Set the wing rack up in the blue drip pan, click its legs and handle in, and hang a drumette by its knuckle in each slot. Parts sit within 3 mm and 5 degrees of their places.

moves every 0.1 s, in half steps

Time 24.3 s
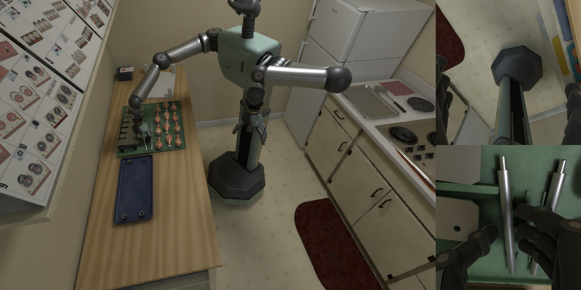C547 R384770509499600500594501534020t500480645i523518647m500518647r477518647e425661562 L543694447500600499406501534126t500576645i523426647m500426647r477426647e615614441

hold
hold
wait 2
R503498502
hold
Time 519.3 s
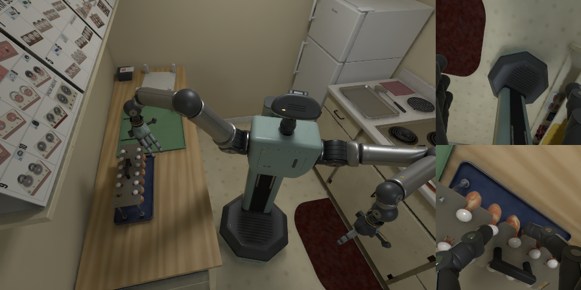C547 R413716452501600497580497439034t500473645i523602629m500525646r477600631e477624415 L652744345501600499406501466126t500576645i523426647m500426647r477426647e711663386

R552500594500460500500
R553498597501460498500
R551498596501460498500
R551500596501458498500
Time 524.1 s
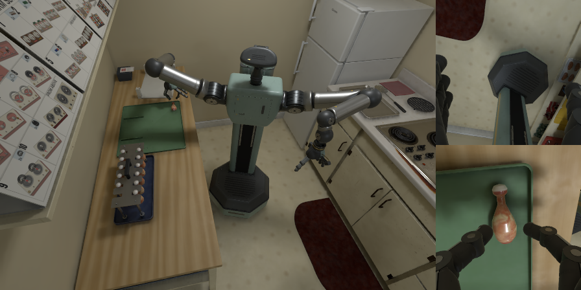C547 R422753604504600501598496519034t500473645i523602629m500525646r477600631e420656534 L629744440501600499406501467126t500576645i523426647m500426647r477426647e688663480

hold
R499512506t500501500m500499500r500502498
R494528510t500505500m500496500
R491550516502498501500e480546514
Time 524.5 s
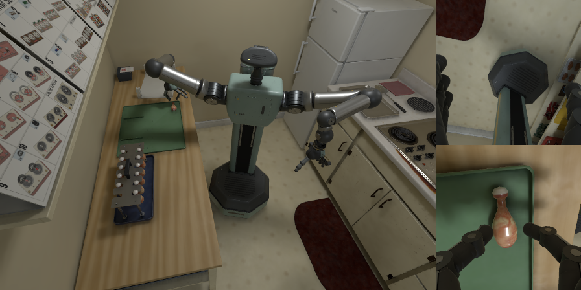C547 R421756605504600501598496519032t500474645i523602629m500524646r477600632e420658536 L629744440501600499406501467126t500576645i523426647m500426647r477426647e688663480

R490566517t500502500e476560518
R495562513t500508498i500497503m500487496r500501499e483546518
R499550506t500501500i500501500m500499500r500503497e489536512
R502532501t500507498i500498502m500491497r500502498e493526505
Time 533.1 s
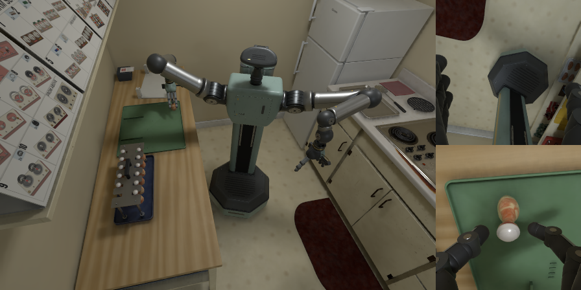C547 R423750595499600501521501402041t500470645i523600631m500529646r477599632e426646527 L629744440501600499406501467126t500576645i523426647m500426647r477426647e688663480

Rt500512500m500489500
R501500503500500500500t500502500m500497500
Rt500505499i500501499m500492498r500502499
Rt500502500i500503498m500498500r500503497
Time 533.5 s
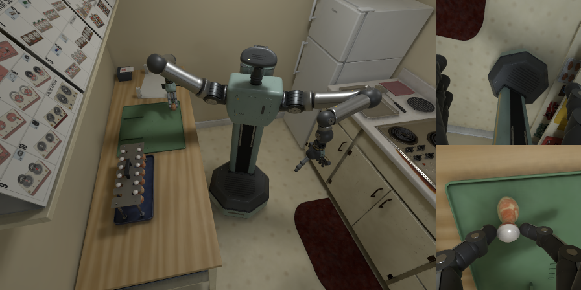C547 R423750595500600501521501402025t500478645i523600632m500520646r477599632e426647527 L629744440501600499406501467126t500576645i523426647m500426647r477426647e688663480

Rt500501500m500500501
Rt500503499i500502498m500497499r500501499
Rt500507498i500496503m500490497r500495504
Rt500509497i500494505m500487495r500494505
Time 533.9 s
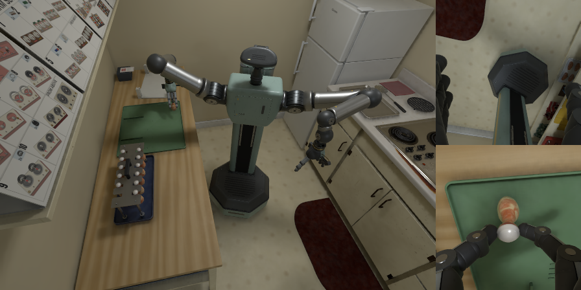C547 R423750595500600501521501402020t500480644i523601630m500518646r477601631e426647527 L629744440501600499406501467126t500576645i523426647m500426647r477426647e688663480

Ri500494505m500489496r500494505
Ri500494505m500489496r500494505
R502498501i500493505r500493505
Ri500493505r500493505
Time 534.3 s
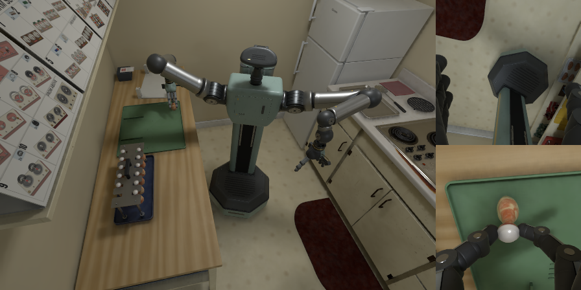C547 R423750595500600501521501402019t500481644i523593637m500517646r477593637e426647527 L629744440501600499406501467126t500576645i523426647m500426647r477426647e688663480

Ri500493504r500493504
Ri500493504r500494504
Ri500494504r500495503
Ri500494503r500495503
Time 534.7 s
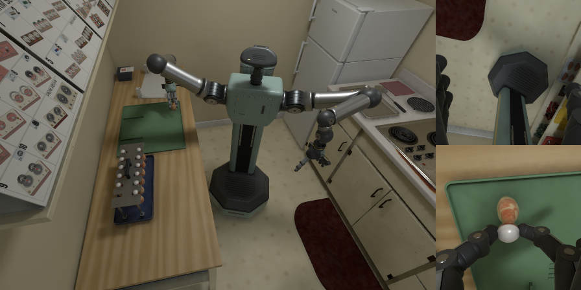C547 R423750595500600501521501402019t500481644i523585642m500517646r477586642e426647527 L629744440501600499406501467126t500576645i523426647m500426647r477426647e688663480

Rr500498501
hold
Ri500497501r500499500
R502496504
R501486503i500497501r500498501
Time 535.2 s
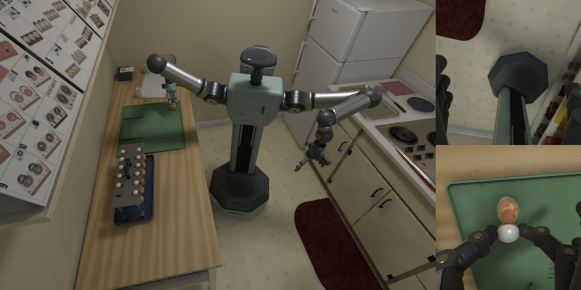C547 R423750595500600501521501402019t500481644i523579644m500517646r477582643e426647527 L629744440501600499406501467126t500576645i523426647m500426647r477426647e688663480

R501472503r500497501
R501452503
R502438501
R502446501r500498501
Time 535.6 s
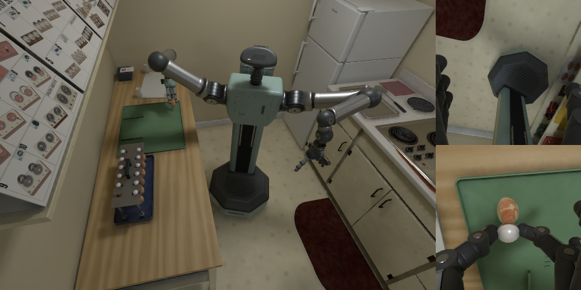C547 R423739595500600501521501402019t500481644i523577645m500517646r477579644e429643524 L629744440501600499406501467126t500576645i523426647m500426647r477426647e688663480

R502464501
R501484503
hold
hold
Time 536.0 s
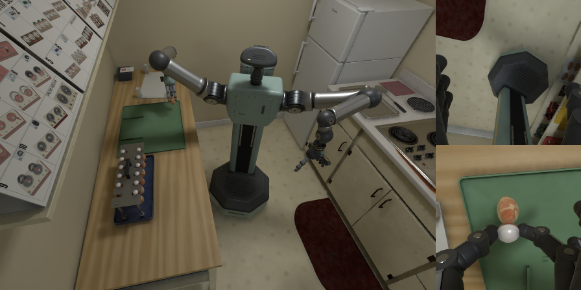C547 R423736595500600501520501402019t500481644i523577645m500517646r477578645e431640523 L629744440501600499406501467126t500576645i523426647m500426647r477426647e688663480

R501498503
hold
B505502500
B513505500
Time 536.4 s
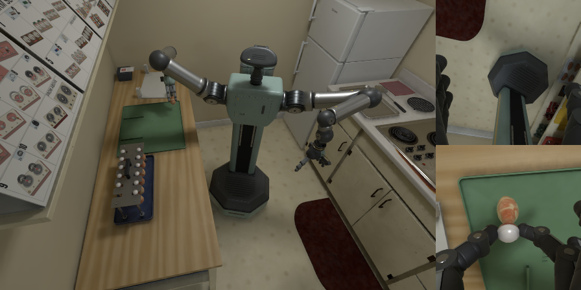C547 R423736594500600501520501402019t500481644i523577645m500517646r477578645e431640523 L629743439501600499406501467126t500576645i523426647m500426647r477426647e689663480

B523508500
B532511499
B540515499
B547518499
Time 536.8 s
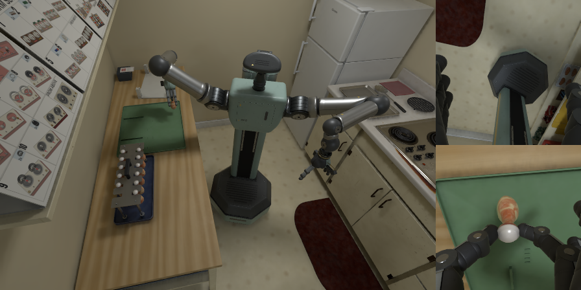C547 R426736579500600501520501402019t500481644i523577645m500517646r477578645e434640510 L632743423501600499406501467126t500576645i523426647m500426647r477426647e691663466

B552519500
B558521500
B560522499
B563524499
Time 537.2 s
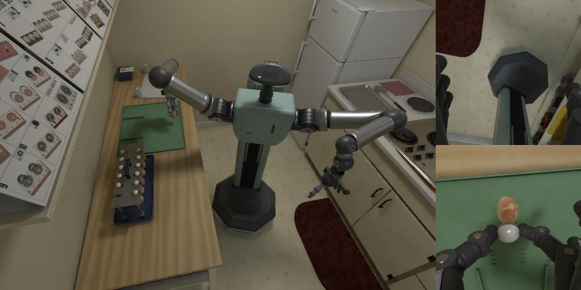C547 R431736552500600501520501402019t500481644i523577645m500517646r477578645e439640484 L637744396501600499406501467126t500576645i523426647m500426647r477426647e696663440

B564524499
B563523499
B562523499
B558522499
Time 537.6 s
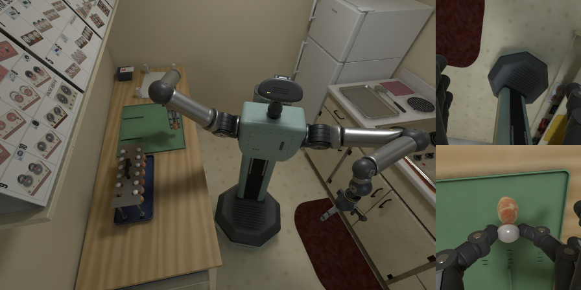C547 R437736524500600501520501402019t500481644i523577645m500517646r477578645e444640456 L642744368501600500405501467126t500576645i523426647m500426647r477426647e701663411

B554520499
B548517500
B540514500
B532512499
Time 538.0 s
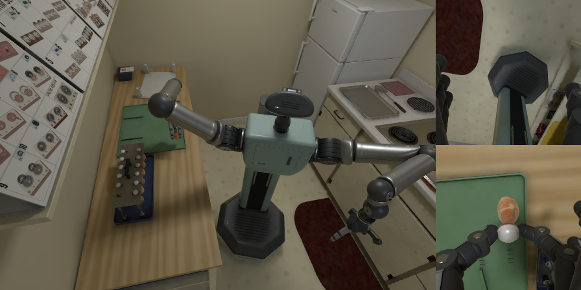C547 R441736503500600501520501402019t500481644i523577645m500517646r477578645e448640434 L646744347501600500405501467126t500576645i523426647m500426647r477426647e705663389

B524509499
B514505500
B506502500
hold
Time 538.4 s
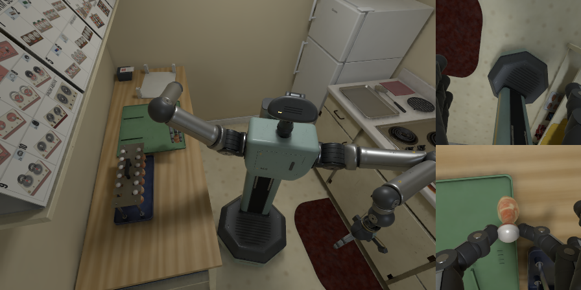C547 R442736498500600501520501402019t500481644i523577645m500517646r477578645e450640427 L647744341501600500405501468126t500576645i523426647m500426647r477426647e707663382

hold
hold
hold
hold
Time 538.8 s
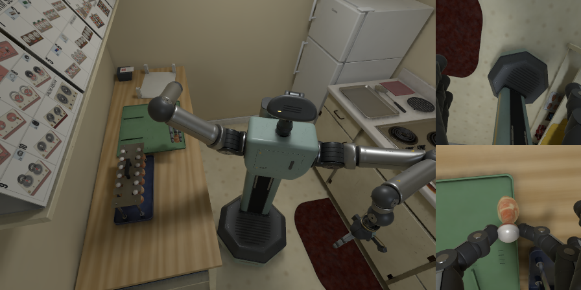C547 R442736498500600501520501402019t500481644i523577645m500517646r477578645e450640427 L647744341501600499405501468126t500576645i523426647m500426647r477426647e706663381

hold
hold
R502500501
R499498486
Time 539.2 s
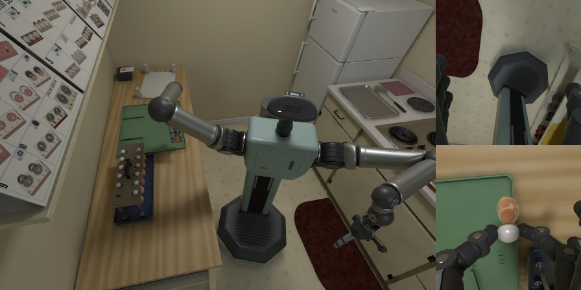C547 R442736498500600501520501402019t500481644i523577645m500517646r477578645e450640427 L647744342501600499405501468126t500576645i523426647m500426647r477426647e707663381

R498496464
R497494436
R495494412
R494494398
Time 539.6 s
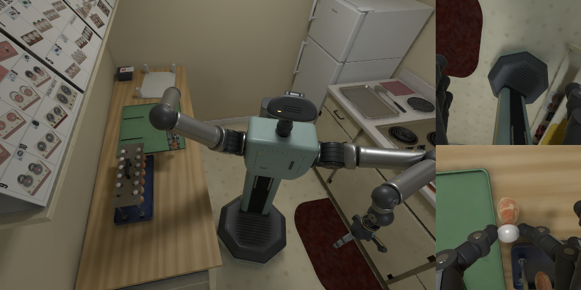C547 R440735482500600501520501402019t500481644i523577645m500517646r477578645e454639414 L647744342501600499405501468126t500576645i523426647m500426647r477426647e706663381

R494492393
R493492395497502501500
R495494396
R494494398
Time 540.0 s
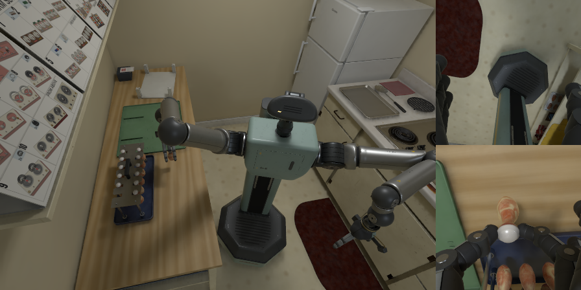C547 R439734458499600501519501402019t500481644i523577645m500517646r477578645e465638394 L647744341501600499405501468126t500576645i523426647m500426647r477426647e707663381

R492492397500500500500
R492492394
R493494392
R492494394
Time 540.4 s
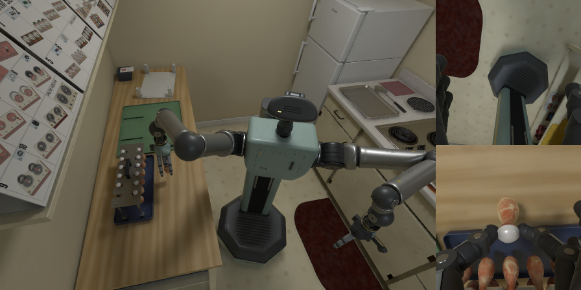C547 R437733434499600501519501402019t500481644i523577645m500517646r477578645e481640379 L647744341501600499405501468126t500576645i523426647m500426647r477426647e707663381

R491492398
R491492396497502501500
R491494396
R491494396499500502500
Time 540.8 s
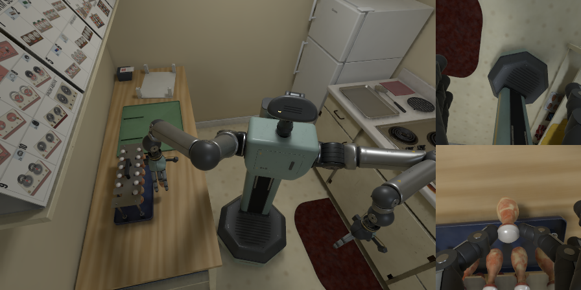C547 R435731411498600501518501402019t500481644i523577645m500517646r477578645e494641371 L647744341501600499405501468126t500576645i523426647m500426647r477426647e707663381

R489492395
R491494396e545488498
R491494396e538478510
R489492395e527486506
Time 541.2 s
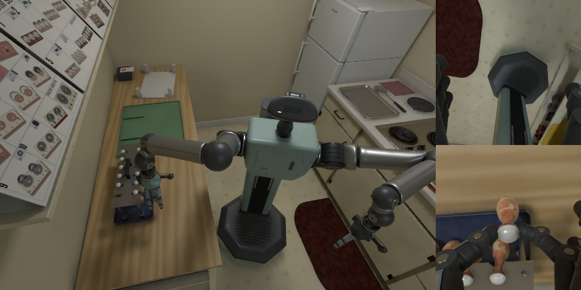C547 R432730387497600501518501402019t500481644i523577645m500517646r477578645e504640370 L647744341501600499405501468126t500576645i523426647m500426647r477426647e707663382

R486492400499502502500e513498498
R462494414
R436494431497500501500
R412494461497500501500
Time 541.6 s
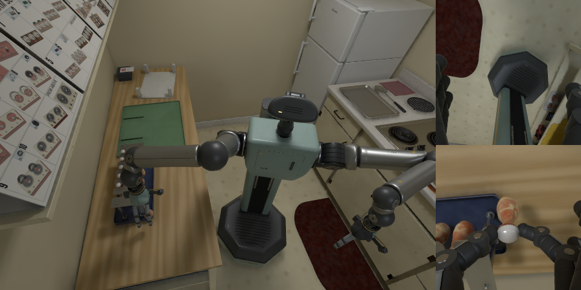C547 R423728369497600501517501401019t500481644i523577645m500517646r477578645e500640370 L647744341501600500405500468126t500576645i523426647m500426647r477426647e707663382

R404494486
R420494498
R449496501
R478496501
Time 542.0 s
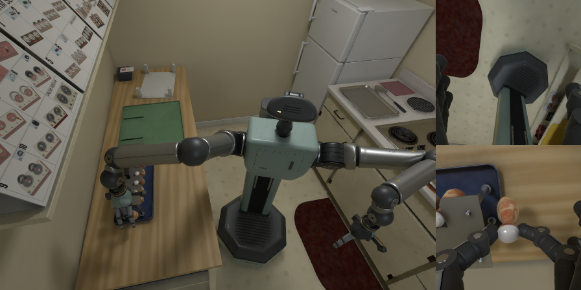C547 R408728368497600500517501401019t500481644i523577645m500517646r477578645e485641375 L647744342501600499405501468126t500576645i523426647m500426647r477426647e707663382

R495496501498500503500
hold
hold
hold
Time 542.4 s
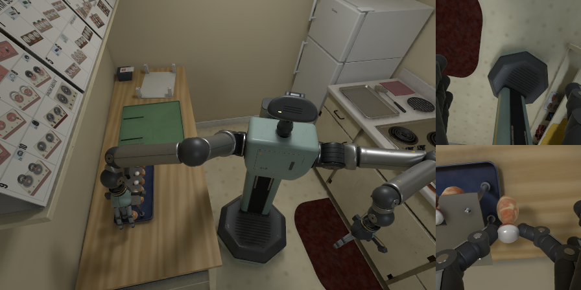C547 R408727368496600500517500401019t500481644i523577645m500517646r477578645e485641375 L647744341501600499405501468126t500576645i523426647m500426647r477426647e707663382

hold
hold
R499498502
hold
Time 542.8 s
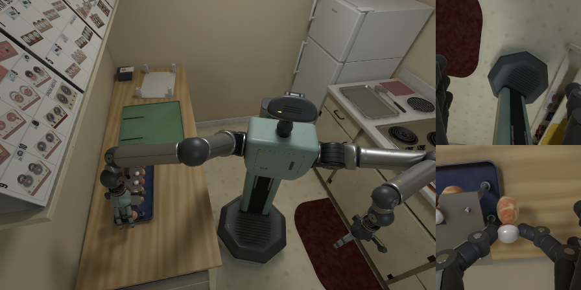C547 R407727368495600500517500401019t500481644i523577645m500517646r477578645e485642375 L647744341501600499405501468126t500576645i523426647m500426647r477426647e707663382

hold
hold
R488498500
R471496497499500502500
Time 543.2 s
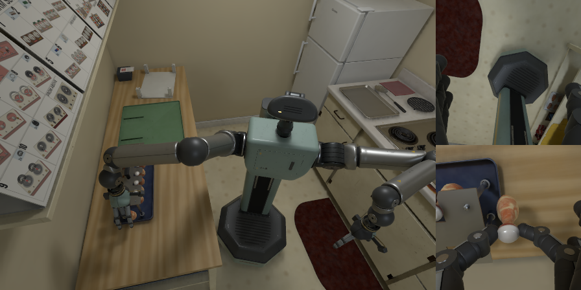C547 R406727367495600499517500401019t500481644i523577645m500517646r477578645e484642375 L647744341501600499405501468126t500576645i523426647m500426647r477426647e707663382

R449496492500500504500
R433496485499498506500
R425496482498498508500
R421494485498500508500
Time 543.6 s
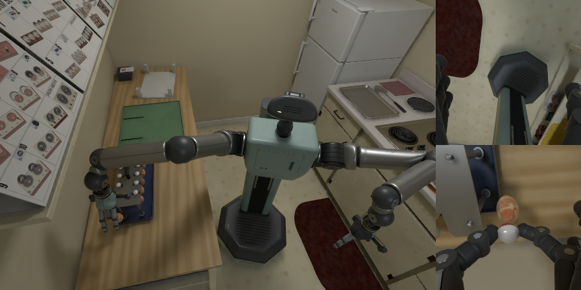C547 R391727364491600499518501402019t500481644i523577645m500517646r477578645e473645380 L647744341501600499405501468126t500576645i523426647m500426647r477426647e707663382

R422494487498500508500
R426494497498500508500
R448500523
R468506551498500503500
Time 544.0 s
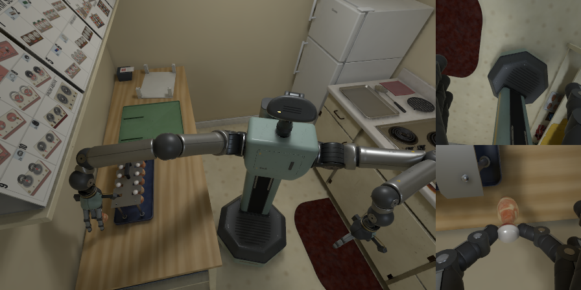C547 R377727366487599498517501402019t500481644i523577645m500517646r477578645e461649387 L647744341501600499405501468126t500576645i523426647m500426647r477426647e707663382

R482508563
R490510566
R493512561
R494514559
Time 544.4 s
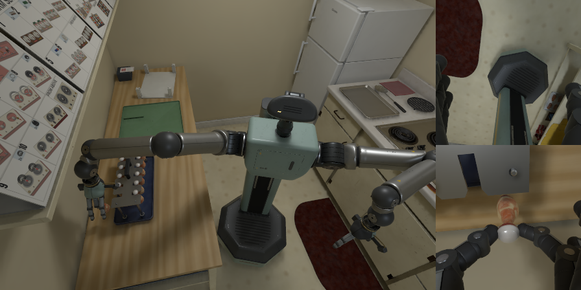C547 R374730379487599498517500402019t500481644i523577645m500517646r477578645e459649389 L647744342501600499405501468126t500576645i523426647m500426647r477426647e707663382

R493512552
R495508536
R500504521
hold
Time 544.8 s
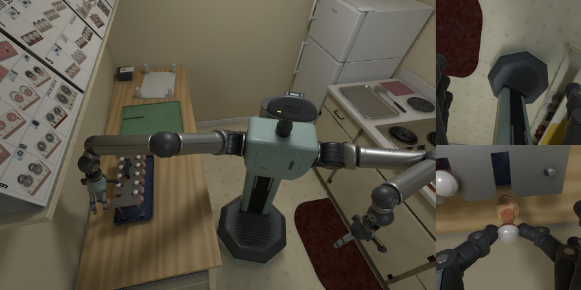C547 R373732386487599498517500402019t500481644i523577645m500517646r477578645e458650390 L647744342501600499405501468126t500576645i523426647m500426647r477426647e707663382

R502496501
R502496501
hold
hold
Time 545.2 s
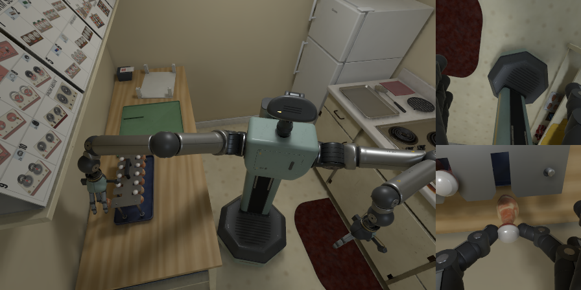C547 R373732386487599498517500402019t500481644i523577645m500517646r477578645e458650390 L647744341501600499405501468126t500576645i523426647m500426647r477426647e707663382

hold
R504496500
hold
hold
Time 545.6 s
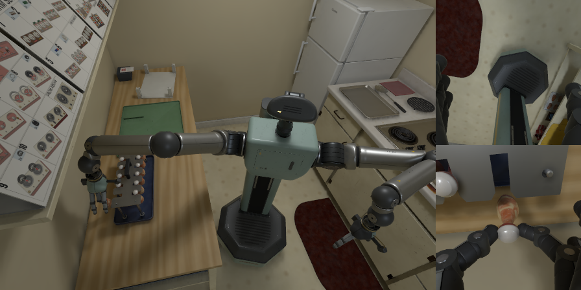C547 R373732385487599498517500402019t500481644i523577645m500517646r477578645e459650390 L647744341501600499405501468126t500576645i523426647m500426647r477426647e707663382

hold
R510498506500498496500
R520498509499498490500
R533498510499500486500
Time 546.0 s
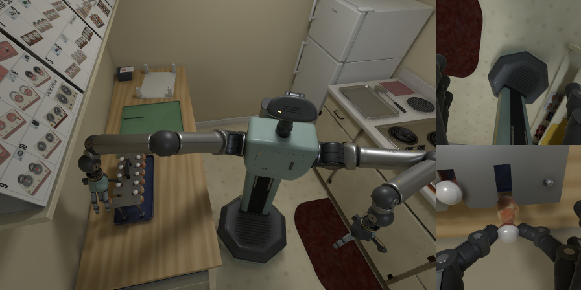C547 R376732386491600498518499402019t500481644i523577645m500517646r477578645e458649391 L647744341501600499405501468126t500576645i523426647m500426647r477426647e707663382

R544498511499500486500
R546496512499500490500
R542496510
R533502507
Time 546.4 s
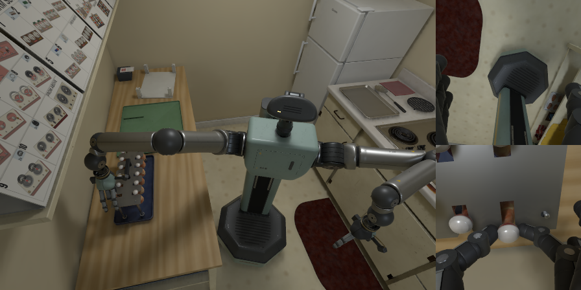C547 R385732388497600497518498402019t500481644i523577645m500517646r477578645e461646390 L647744342501600499405501468126t500576645i523426647m500426647r477426647e707663382

R524504507
R513502505
hold
hold
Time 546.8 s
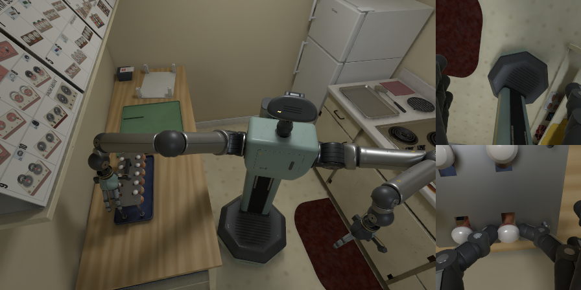C547 R387733389497600497518498402019t500481644i523577645m500517646r477578645e463646388 L647744341501600499405501468126t500576645i523426647m500426647r477426647e707663382

Rt500506498m500492498
R502500501t500502499m500497499
Rt500499500m500501500
hold
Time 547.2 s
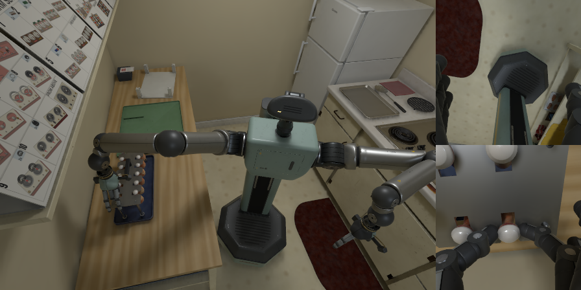C547 R387733389497600497518498402021t500480644i523577645m500519646r477578645e463646388 L647744341501600499405501468126t500576645i523426647m500426647r477426647e707663382

Rt500499500
Rt500498500m500500499
Rt500496500m500502499
Rt500491501i500508496m500508500r500508496
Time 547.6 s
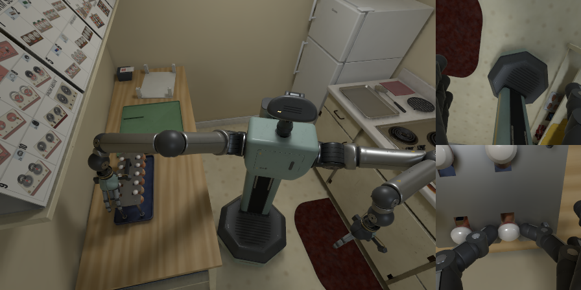C547 R387733389497600497518498402024t500479644i523577645m500520646r477578645e463646388 L647744341501600499405501468126t500576645i523426647m500426647r477426647e707663382

Rt500485501i500517491m500513500r500514492
Rt500481501i500515492m500512501r500514492
Rt500482501i500513491r500513491
Rt500485500i500511492r500511492
